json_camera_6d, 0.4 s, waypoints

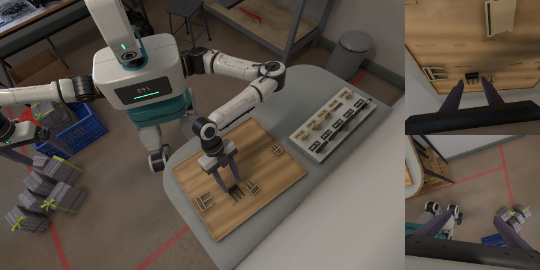R -520 74 718, 11 49 87, -97 25 -2, 128. L 105 178 783, 38 76 53, 78 -57 25, 53. Base. Camera 833, -11 -49 -87
{"right": {"position": [-0.520, 0.074, 0.718], "rotation": [0.228, 0.835, -0.500, -0.968, 0.251, -0.021], "gripper": 0.128}, "left": {"position": [0.105, 0.178, 0.783], "rotation": [-0.492, -0.315, 0.812, 0.783, -0.569, 0.254], "gripper": 0.053}, "base": [0.000, 0.000, 0.000]}

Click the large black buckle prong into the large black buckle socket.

{"right": {"position": [-0.520, 0.074, 0.718], "rotation": [0.228, 0.836, -0.500, -0.968, 0.252, -0.020], "gripper": 0.128}, "left": {"position": [0.108, 0.186, 0.785], "rotation": [-0.462, -0.336, 0.820, 0.798, -0.560, 0.220], "gripper": 0.053}, "base": [0.000, 0.000, 0.000]}
